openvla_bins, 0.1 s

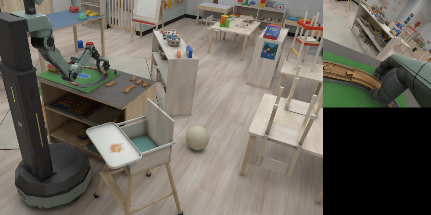R -550 -352 2602, -7 85 52, 75 -30 60, 35, tips 19 29 148, 30 83 150, 8 83 150, -14 52 67. Base. Camera 1095, 7 -86 -51

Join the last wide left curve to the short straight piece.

128 129 129 128 128 128 43 128 128 128 128 128 128 128 128 128 128 128 128 128 128 128
